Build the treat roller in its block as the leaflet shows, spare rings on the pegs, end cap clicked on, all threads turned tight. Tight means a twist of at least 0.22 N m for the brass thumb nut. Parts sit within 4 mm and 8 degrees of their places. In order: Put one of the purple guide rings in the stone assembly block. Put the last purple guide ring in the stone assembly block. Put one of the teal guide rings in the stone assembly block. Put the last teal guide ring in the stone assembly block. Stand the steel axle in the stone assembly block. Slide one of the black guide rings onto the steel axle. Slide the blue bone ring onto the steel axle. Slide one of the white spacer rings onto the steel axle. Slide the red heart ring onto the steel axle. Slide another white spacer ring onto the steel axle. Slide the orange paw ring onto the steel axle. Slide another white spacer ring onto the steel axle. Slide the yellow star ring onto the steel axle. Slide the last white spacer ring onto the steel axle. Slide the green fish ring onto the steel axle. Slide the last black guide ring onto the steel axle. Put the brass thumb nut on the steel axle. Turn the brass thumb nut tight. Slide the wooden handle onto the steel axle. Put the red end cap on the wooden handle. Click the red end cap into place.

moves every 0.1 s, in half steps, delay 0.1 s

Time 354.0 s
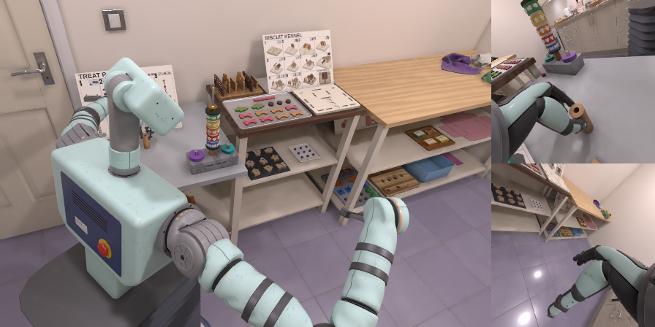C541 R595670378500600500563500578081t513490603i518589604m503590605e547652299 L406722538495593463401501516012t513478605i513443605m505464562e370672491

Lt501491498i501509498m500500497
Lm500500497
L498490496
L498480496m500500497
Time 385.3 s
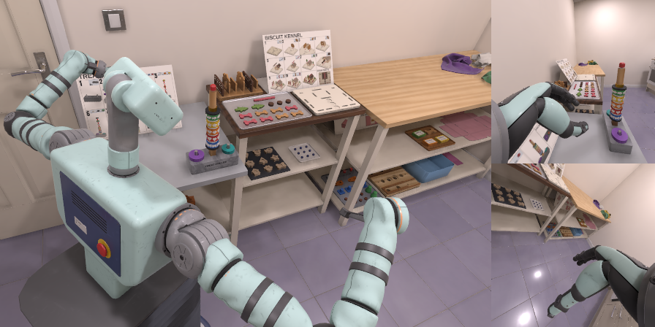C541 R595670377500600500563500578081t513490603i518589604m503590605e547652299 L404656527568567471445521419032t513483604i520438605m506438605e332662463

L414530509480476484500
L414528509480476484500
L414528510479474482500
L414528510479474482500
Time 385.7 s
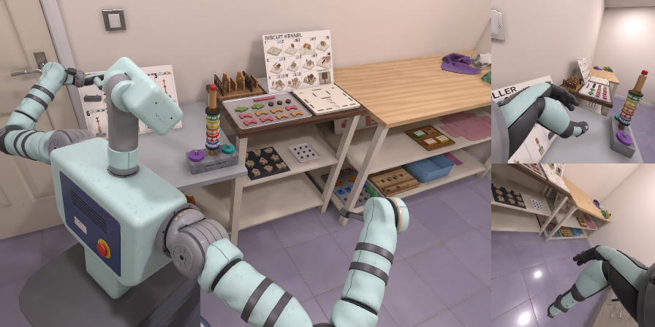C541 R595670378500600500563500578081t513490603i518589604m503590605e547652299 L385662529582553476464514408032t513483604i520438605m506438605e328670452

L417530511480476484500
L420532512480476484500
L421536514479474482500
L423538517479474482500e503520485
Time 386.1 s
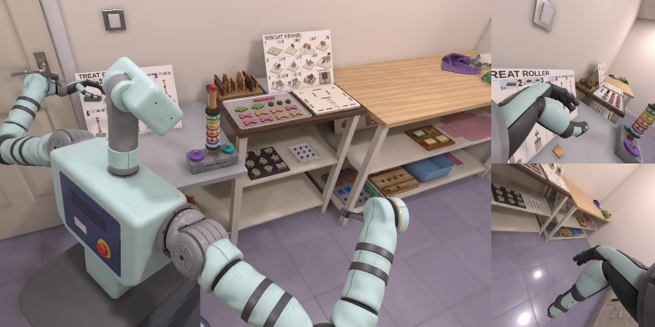C541 R595670378500600500563500578081t513490603i518589604m503590605e547652299 L368669532592537486484502401032t513483604i520438605m506438605e327674445

L426540520480474484500e512532498
L430544522480474484500e515530503
L434546525480474484500e511518508
L436548528480474484500e511512512
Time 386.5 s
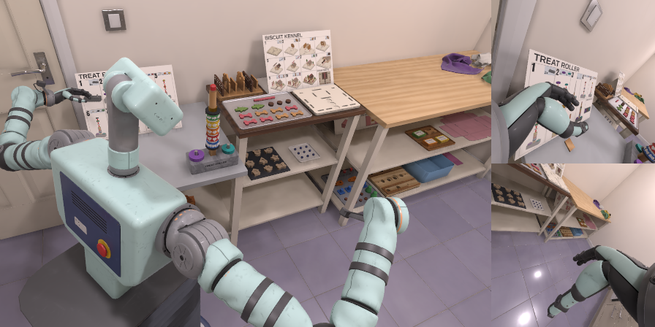C541 R595670378500600500563500578081t513490603i518589604m503590605e547652300 L351678537597523500503487401032t513483604i520438605m506438605e329679444

L438552529480474484500e519520522
L439552531480474484500e520516528
L440554533480474484500
L441554534480474484500
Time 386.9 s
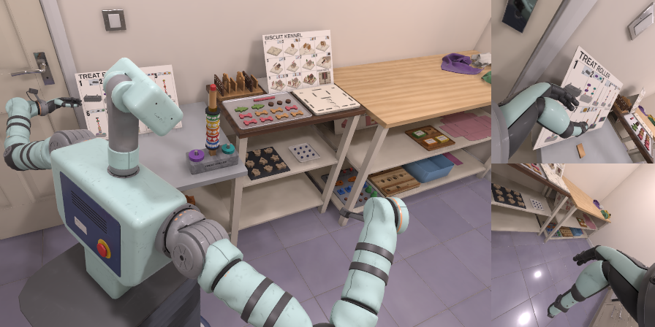C541 R595670378500600500563500578081t513490603i518589604m503590605e547652300 L337690544598510516519470406032t513483604i520438605m506438605e332682448

L441552534480472484500
L445550533480474484500
L471538530484480488500
L504522528490486494500
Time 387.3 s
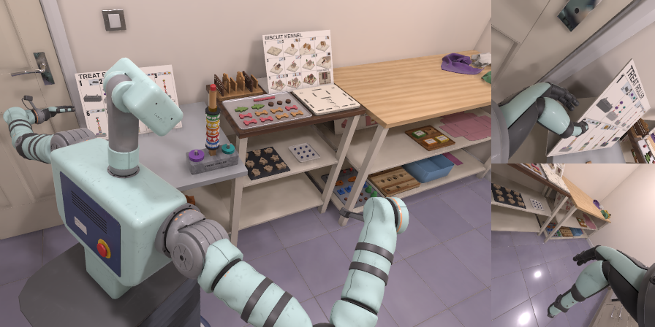C541 R595670378500600500563500578081t513490603i518589604m503590605e547652300 L325702551594501533530454416032t513483604i520438605m506438605e337680459

L512508518495492498500
hold
L500496500500500500500
hold
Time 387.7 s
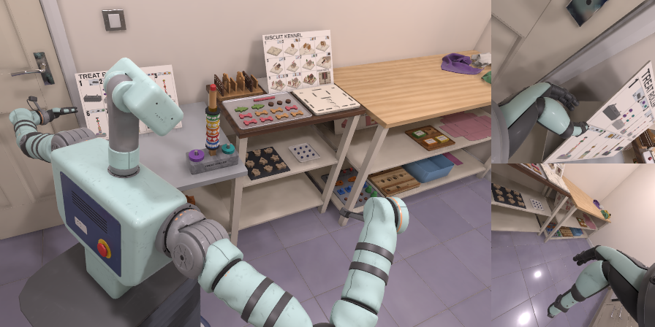C541 R595670378500600500563500578081t513490603i518589604m503590605e547652300 L327704555593500538533450420032t513483604i520438605m506438605e338680462

hold
hold
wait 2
L501494497
hold
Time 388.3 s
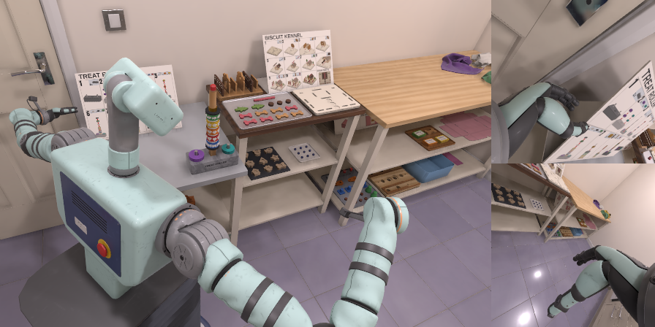C541 R595670378500600500563500578081t513490603i518589604m503590605e547652300 L327704555593500538533450420032t513483604i520438605m506438605e339680462

hold
L515498503e506516494
L530498509
L536498512
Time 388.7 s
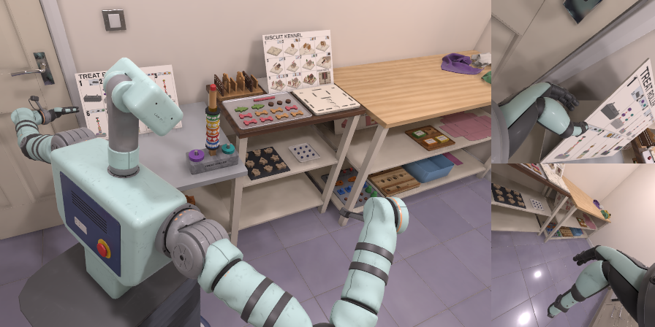C541 R595670378500600500563500578081t513490603i518589604m503590605e547652300 L329704556593500538533450420032t513483604i520438605m506438605e339682461

L538496511
L535496510
L530498509
L516498505
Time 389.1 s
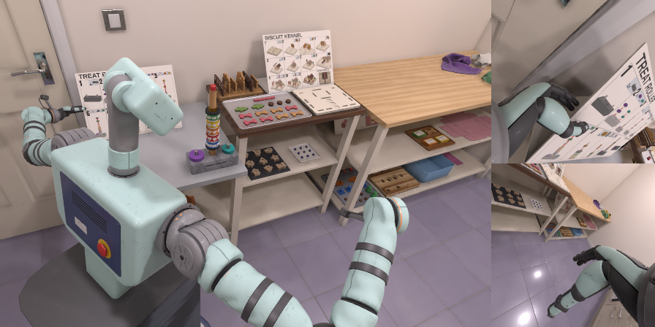C541 R595670378500600500563500578081t513490603i518589604m503590605e547652300 L337704559593500538533450420032t513483604i520438605m506438605e340686459

hold
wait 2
Lt500496500i500505500m500504500
hold
Lm500504500
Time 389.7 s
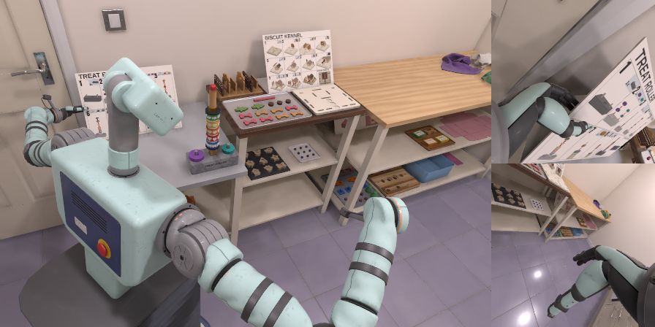C541 R595670378500600500563500578081t513490603i518589604m503590605e547652300 L338704559593500538533450420029t513481604i520440605m506440605e341687459

Lt500497500i500505500m500504500
Lt500497500i500505500m500504500
Li500505500m500504500
Lt500497500i500505500m500504500
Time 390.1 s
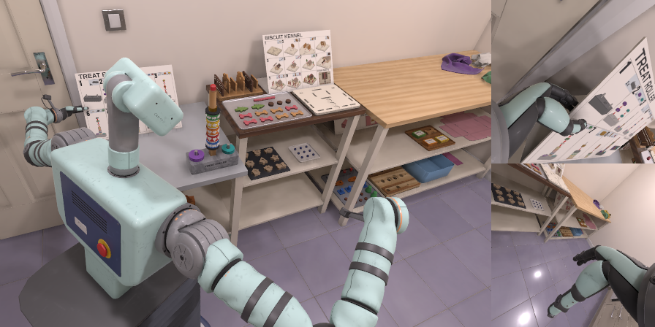C541 R595670378500600500563500578081t513490603i518589604m503590605e547652300 L338704559593500538533450420020t513477604i520446605m506445605e341687459

Lt499497500i500505500m500504500
Lt499497500i500505500m500504500
Lt500497500i500505500m500504500
Lt500497500i500505500m500505500
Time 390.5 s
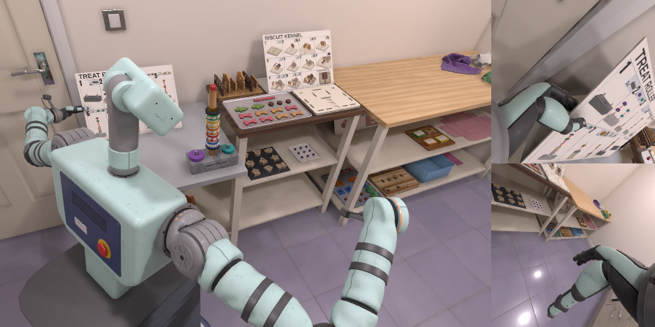C541 R595670378500600500563500578081t513490603i518589604m503590605e547652300 L338704559593500538533450420011t513474604i520452605m506449605e341687459

Lt500496500i500506500m500505500
Lm500505500
L501496497t500496500i500501499m500505500
Lt500496500m500504500
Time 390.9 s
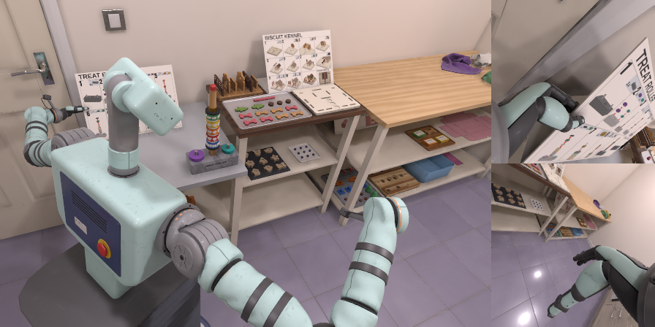C541 R595670378500600500563500578081t513490603i518589604m503590605e547652300 L338704559593500538533450420003t513471604i521456606m506455605e341687459

Lt500499500m500501500
Lt501496499i499505499m500501499
Lt501492497i499506498m499503498
Lt501489496i498507497m499504497
hold
Li498507497m500504498
hold
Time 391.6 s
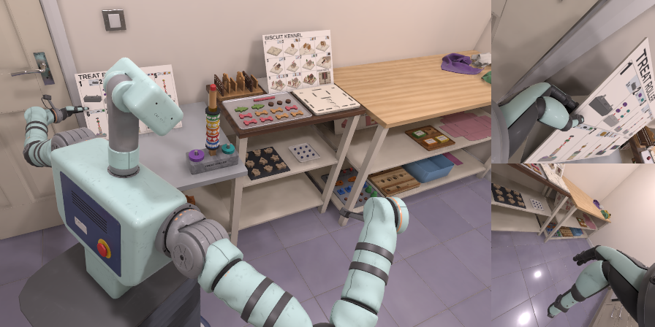C541 R595670378500600500563500578081t513490603i518589604m503590605e547652300 L338704559593500538533450420000t512469604i520458605m505458604e340687459

Lt501490497
hold
L509496504
L525496512
L536496519
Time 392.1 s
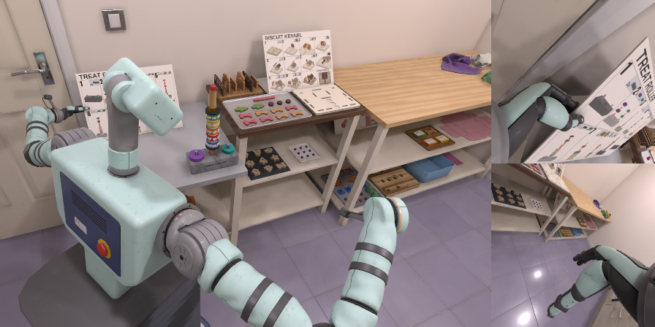C541 R595670378500600500563500578081t513490603i518589604m503590605e547652300 L340704560593500538533450420000t513469604i521459605m506458604e341687459

L539496522
L541496521
L541496521
L541496521
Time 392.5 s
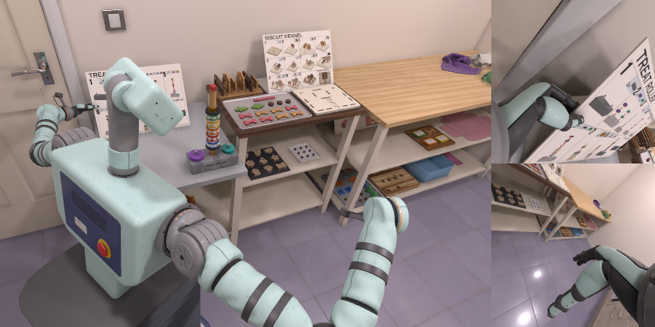C541 R595670378500600500563500578081t513490603i518589604m503590605e547652300 L349704565593500538533450420000t513469604i521459605m506458604e343688461

L541496521
L538496520500498500500
L537496518
L527496512
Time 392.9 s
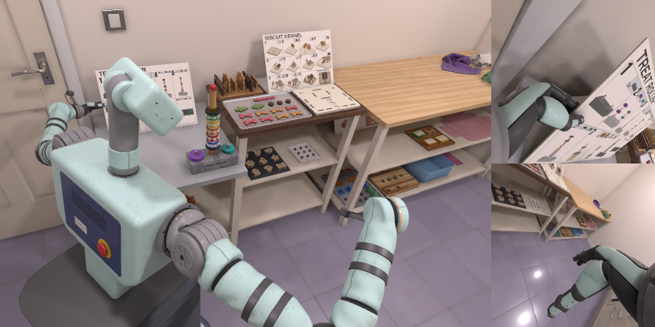C541 R595670378500600500563500578081t513490603i518589604m503590605e547652300 L357704570592500538533450420000t513469604i521459605m506458604e346690464

L514496504t502489496i497507497m499502499
L502496499
hold
hold
Lt501495499i499504499m500502500
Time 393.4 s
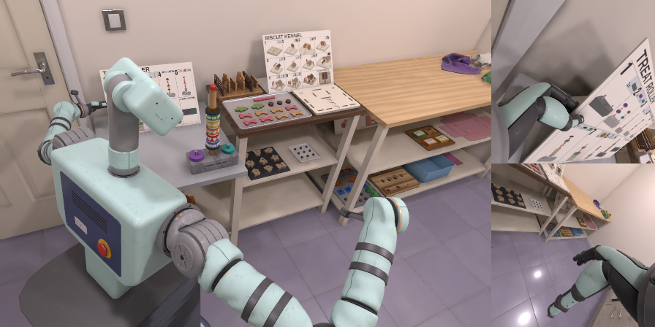C541 R595670378500600500563500578081t513490603i518589604m503590605e547652299 L360704572592500538533450420000t513469604i521458605m505457604e348690465

Lt500501500i500501500m501500500
Li500499500m500499500
Lt500502500i500498500m500498500
Lt500502500i500497500m500497500
Lt500502500i501495501m500497500
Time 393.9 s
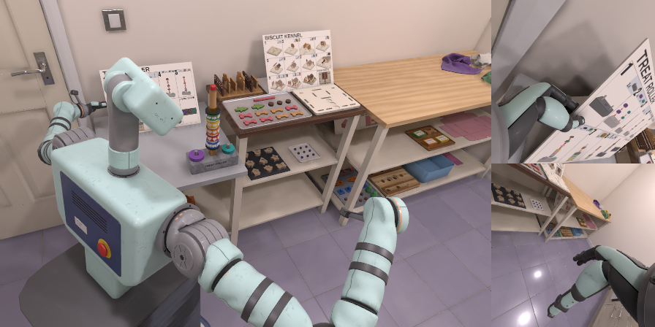C541 R595670378500600500563500578081t513490603i518589604m503590605e547652299 L360704572592500538533450420002t513472604i521458605m505456605e348690465

Lt500508500i501484499m500490500
Lt500512500i500477498m500485501
Lt500510500i499483498m500487500
Lt500504500i499491499m500492500
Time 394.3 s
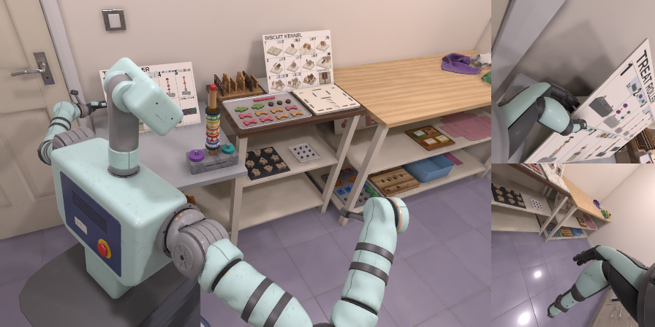C541 R595670378500600500563500578081t513490603i518589604m503590605e547652299 L360704572592500538533450420024t512480605i521443605m505445605e348690465

Li499499501
hold
hold
hold
L490496494
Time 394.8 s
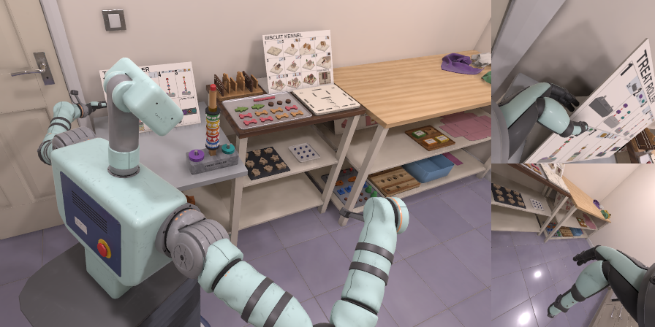C541 R595670378500600500563500578081t513490603i518589604m503590605e547652299 L360704572592500538533450420030t512482605i520439605m505440605e348690465

L471496489
L452496479
L438496466
L443494447
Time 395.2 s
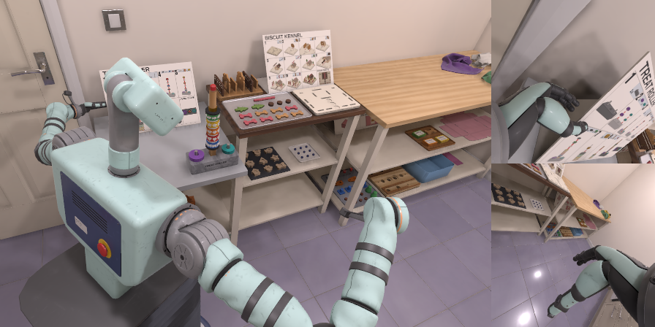C541 R595670378500600500563500578081t513490603i518589604m503590605e547652299 L353704568592500538533450420030t512482605i520439605m505440605e346689464

L466488425
L487484409
L495484400
L498486410
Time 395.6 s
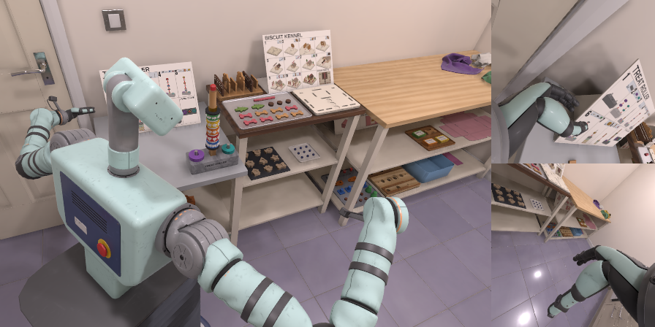C541 R595670378500600500563500578081t513490603i518589604m503590605e547652299 L346702552592501539534450420030t512482605i520439605m505440605e338691448

L498488430
L499490457
L501496481
hold
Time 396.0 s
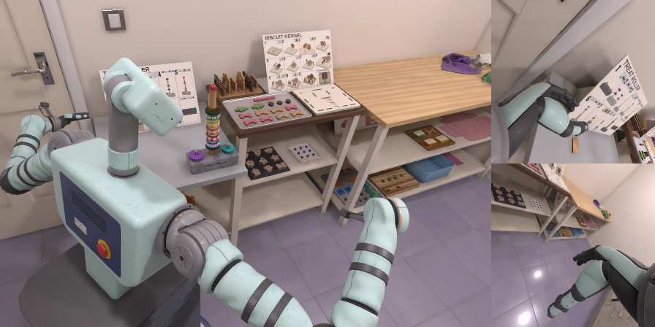C541 R595670377500600500563500578081t513490603i518589604m503590605e547652300 L346700539592501539534450420030t512482605i520439605m505440605e334693432

hold
hold
hold
hold
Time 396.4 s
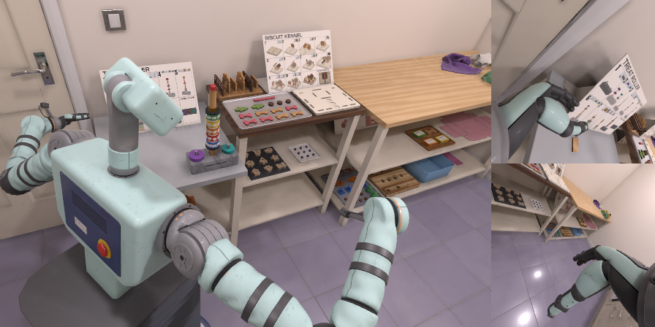C541 R595670378500600500563500578081t513490603i518589604m503590605e547652300 L346700539592500538533450420030t512482605i520439605m505440605e334693431

hold
hold
hold
hold
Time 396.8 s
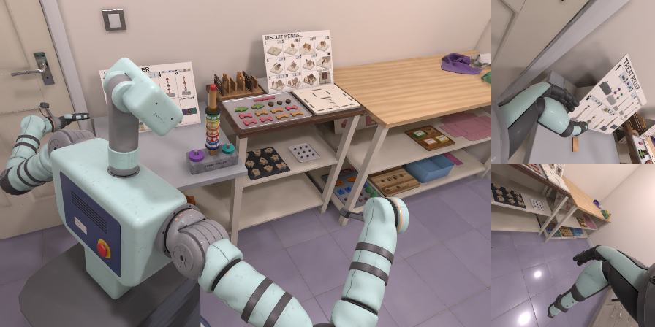C541 R595670378500600500563500578081t513490603i518589604m503590605e547652300 L347700539592500538533450420030t512482605i520439605m505440605e334693431

hold
hold
hold
hold
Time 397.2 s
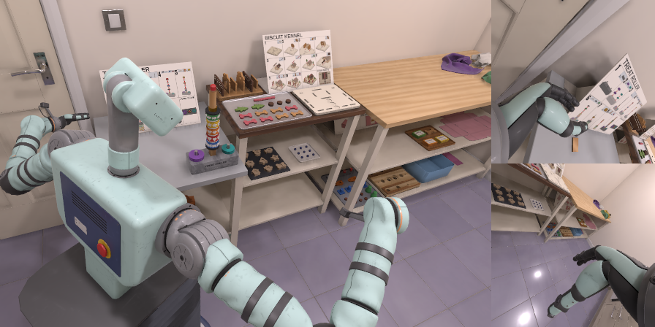C541 R595670378500600500563500578081t513490603i518589604m503590605e547652300 L347700539592500538533450420030t512482605i520439605m505440605e334693431

done
